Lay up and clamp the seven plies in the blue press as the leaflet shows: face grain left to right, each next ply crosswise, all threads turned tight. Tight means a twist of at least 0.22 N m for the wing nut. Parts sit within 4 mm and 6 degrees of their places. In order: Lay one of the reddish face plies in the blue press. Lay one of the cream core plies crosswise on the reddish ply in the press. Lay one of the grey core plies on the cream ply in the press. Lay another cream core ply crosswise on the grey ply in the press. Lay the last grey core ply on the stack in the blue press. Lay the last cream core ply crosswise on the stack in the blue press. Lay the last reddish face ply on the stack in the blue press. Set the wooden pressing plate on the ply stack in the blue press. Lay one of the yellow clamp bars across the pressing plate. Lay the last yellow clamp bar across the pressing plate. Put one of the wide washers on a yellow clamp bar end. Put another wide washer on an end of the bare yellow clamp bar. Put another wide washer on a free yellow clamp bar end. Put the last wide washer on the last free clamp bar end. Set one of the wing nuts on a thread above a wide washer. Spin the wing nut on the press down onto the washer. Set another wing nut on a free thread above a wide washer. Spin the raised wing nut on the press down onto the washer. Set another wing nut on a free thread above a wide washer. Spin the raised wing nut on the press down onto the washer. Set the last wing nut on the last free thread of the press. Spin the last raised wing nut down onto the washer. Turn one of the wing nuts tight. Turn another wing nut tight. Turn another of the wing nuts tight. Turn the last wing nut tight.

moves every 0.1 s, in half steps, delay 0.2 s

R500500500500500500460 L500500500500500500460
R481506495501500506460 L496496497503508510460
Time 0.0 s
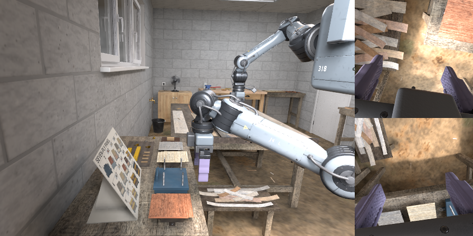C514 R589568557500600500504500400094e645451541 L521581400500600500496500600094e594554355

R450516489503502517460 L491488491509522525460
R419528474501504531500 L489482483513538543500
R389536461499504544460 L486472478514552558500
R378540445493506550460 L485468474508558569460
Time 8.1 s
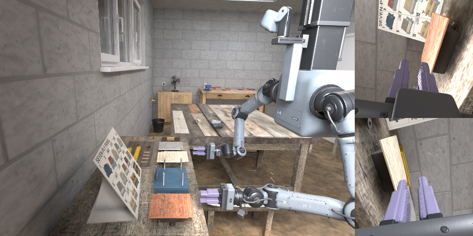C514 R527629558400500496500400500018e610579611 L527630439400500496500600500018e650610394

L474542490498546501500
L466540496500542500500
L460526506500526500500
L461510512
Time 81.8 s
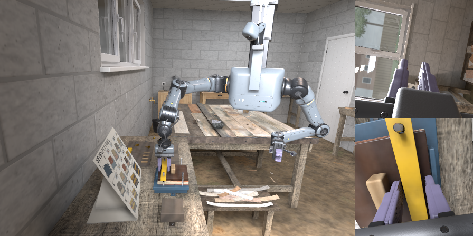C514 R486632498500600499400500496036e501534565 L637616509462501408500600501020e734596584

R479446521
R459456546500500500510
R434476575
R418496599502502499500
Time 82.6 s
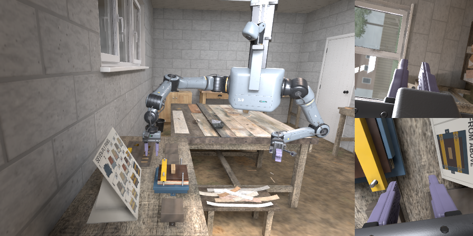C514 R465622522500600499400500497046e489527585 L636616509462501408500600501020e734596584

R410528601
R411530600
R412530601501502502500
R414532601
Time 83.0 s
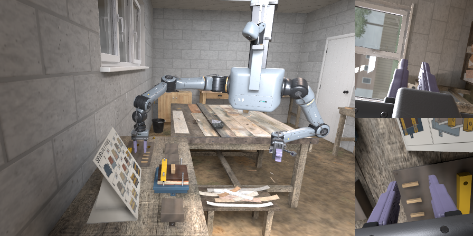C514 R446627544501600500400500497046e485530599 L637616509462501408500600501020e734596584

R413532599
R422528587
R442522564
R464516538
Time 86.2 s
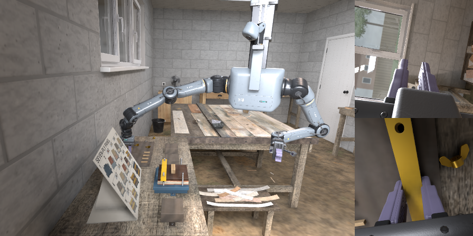C514 R421646574500600500400500497026e487546597 L637616509462501408500600501020e734596584

R583436465
R594442443
R599450427
R596456421
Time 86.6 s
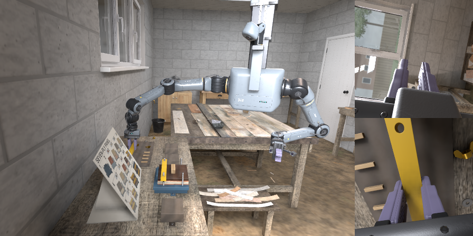C514 R432634571499600500400499497026e483535616 L636616509462501408500600501020e734596584

R595462420e500482479
R596466417e498482464
R592470414
R591472413e505484442
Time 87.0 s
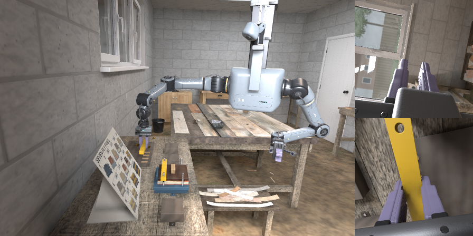C514 R453624555500600500400500497026e483531617 L637616509462501408500600501020e734596584

R591474413e509472431
R590476411500498500500e513476424
R589480409e519472419
R590486411e527476412
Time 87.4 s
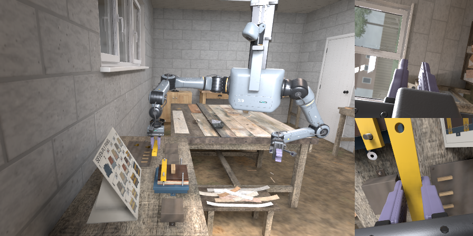C514 R474618536500600500400500497026e484526604 L637616509462501408500600501020e734596584

R587488410e533484411
R586492408e539492410
R584506412
R575518421
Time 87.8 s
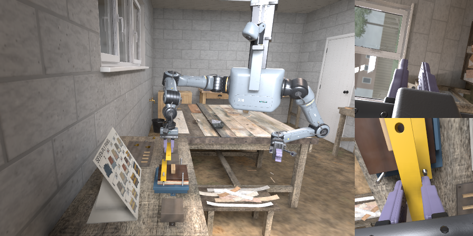C514 R493615516500600500400500497026e490522585 L637616509462501408500600501020e734596584

R548530450
R520532478
R503522496
R499508498
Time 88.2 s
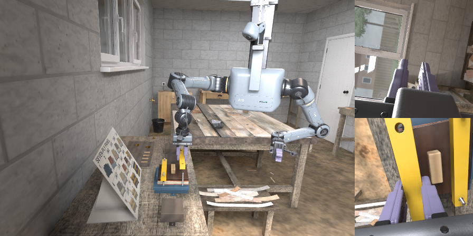C514 R509619500500600500400500497026e499524568 L637616509462501408500600501020e734596584

hold
hold
hold
hold
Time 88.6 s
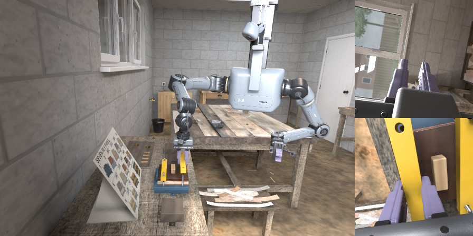C514 R509622499500600500400500497026e500526567 L637616509462501408500600501020e734596584

R498500501
hold
R498504501
R498508501
R500510500
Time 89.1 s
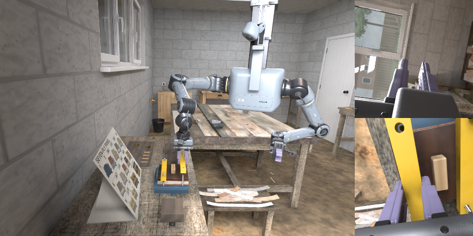C514 R509622499500600500400500497026e500526567 L637616509462501408500600501020e734596584

R500508500
R500510500
R500510500
R500510500
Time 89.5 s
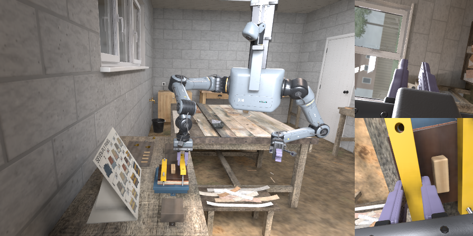C514 R509624500500600500400500497026e500527567 L637616509462501408500600501020e734596584

R500510500
R500510500
R499508498
R497508499
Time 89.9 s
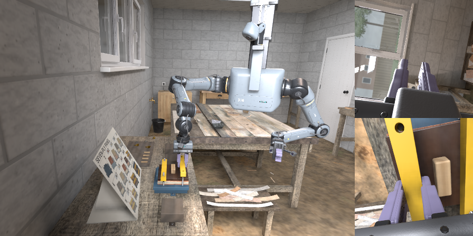C514 R509627500500600500400500497026e500529566 L637616509462501408500600501020e734596584

R500510500
R500510500
R500510500
R500510500
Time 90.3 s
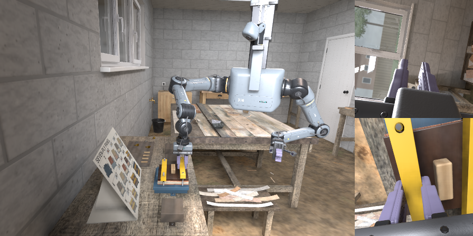C514 R509629500500600500400500497026e501530566 L637616509462501408500600501020e734596584

R500510500
R500506500
R500502500
hold
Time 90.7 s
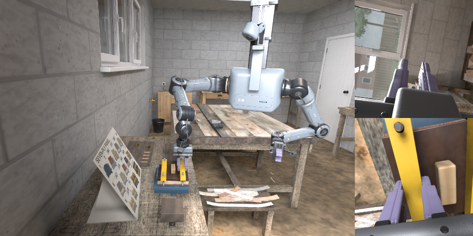C514 R509632500500600500400500497026e501532566 L637616509462501408500600501020e734596584

hold
R499500498500500500510
hold
hold
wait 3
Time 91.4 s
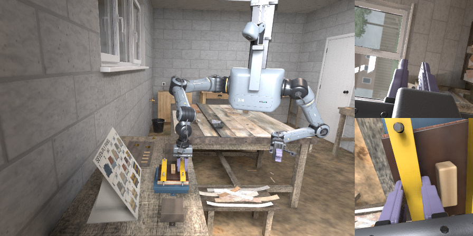C514 R509632499500600500400500497026e501532565 L637616509462501408500600501020e734596584

R501494502
R501482502
R498470501
R498462501
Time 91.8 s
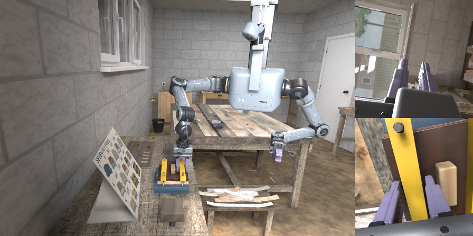C514 R509632499500600500400500496036e501532566 L637616509462501408500600501020e734596584

R497458506497500499504
R492456518495500498500
R484458537491500500500
R476462555487502501500
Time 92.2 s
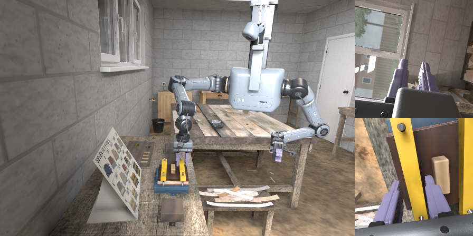C514 R509624500500600499400500497036e499528568 L637616509462501408500600501020e734596584

R470474569483502498500e449484611
R467490573481502499500e454498619
R470506569481502499500e467512613
R475526562484502500500
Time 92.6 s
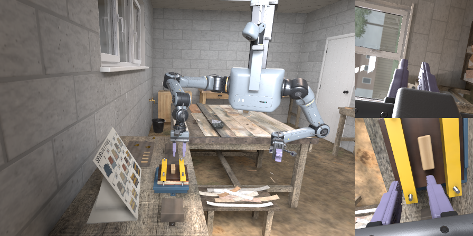C514 R504616511500599489400500497040e489523586 L637616509462501408500600501020e734596584

R478546551488502500500
R483564539490502499500
R488572527493502499500
R494568517496500500500
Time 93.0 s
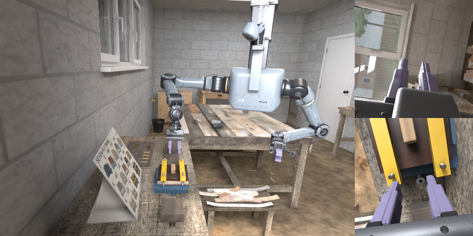C514 R498621525500597477400500499040e484527608 L637616509462501408500600501020e734596584

R495556507497500499500
R497538502
R500522500
R500512500
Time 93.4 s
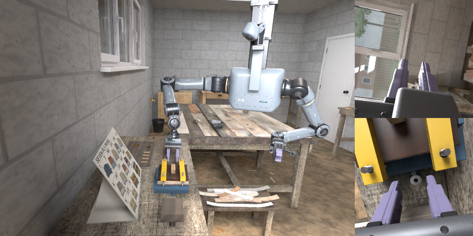C514 R496636529500596474400500500040e483533612 L637616509462501408500600501020e734596584

R500506500
hold
hold
R500516500498496501500
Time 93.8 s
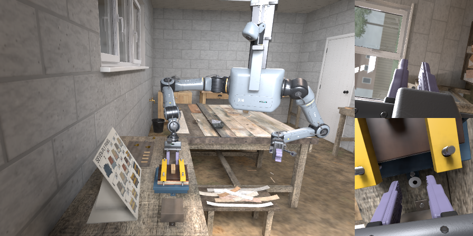C514 R496639529500596473400500500040e484534611 L637616509462501408500600501020e734596584

R500534500498494501500
R500538500500496500500
R502532499
R500526500
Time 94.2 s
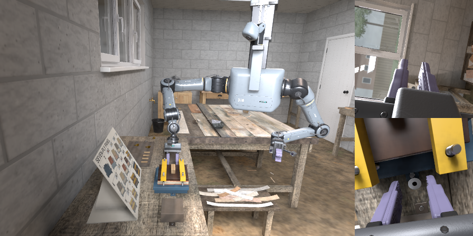C514 R496643529501596473400500498040e484536610 L637616509462501408500600501020e734596584

R500522500
R500514500
hold
hold
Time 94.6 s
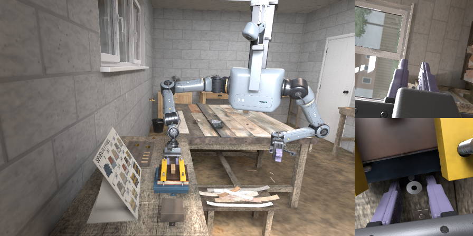C514 R496649529501596473400500497040e484538607 L637616509462501408500600501020e734596584

R500500500500500500460
hold
hold
hold
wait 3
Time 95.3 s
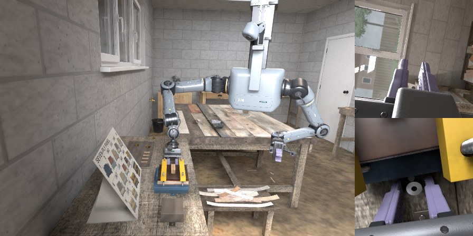C514 R496650529501596473400500497027e484539607 L637616509462501408500600501020e734596584

hold
hold
hold
R500480500e498488505
R499454498500498500500e497476511
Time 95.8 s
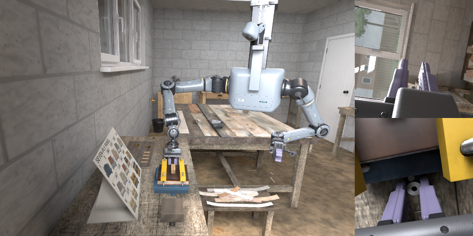C514 R496649529501596473400500497021e484538607 L637616509462501408500600501020e734596584

R494424494503496501500
R491402491507494501500
R481392478516486500500
R468400467524478503500
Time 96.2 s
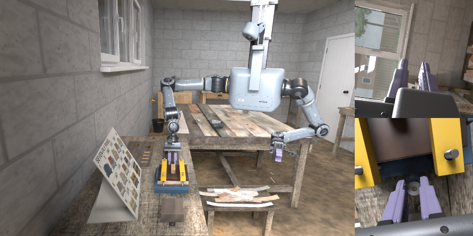C514 R496637528501597474400500495021e484534610 L637616509462501408500600501020e734596584

R460428456531472506500
R459462454531470506500e531464382
R474498469523478503500
R488522486511490503500
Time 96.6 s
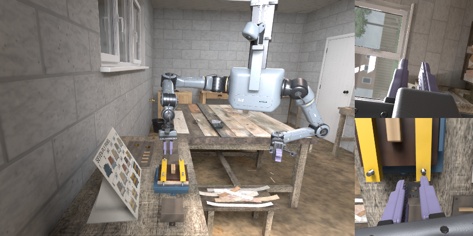C514 R488619521502600492403500478021e485526599 L636616509462501408500600501020e734596584

R496524500
R498510501
hold
hold
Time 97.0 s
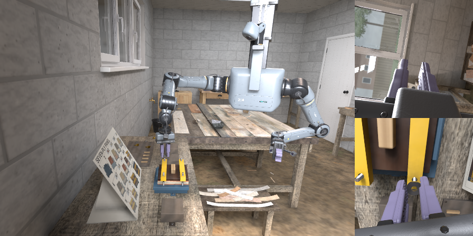C514 R486622518500600500404500471021e489524586 L637616509462501408500600501020e734596584

hold
R500500500
hold
R499502498503500501500
R502504499
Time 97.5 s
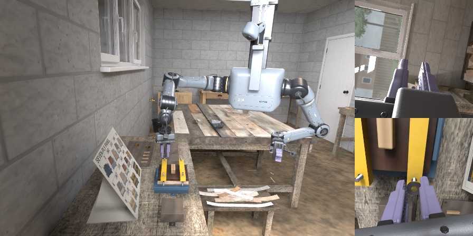C514 R486622518500600500404500471021e489524586 L637616509462501408500600501020e734596584

R502508499
R500510500501500502500
R500512500
R500512500
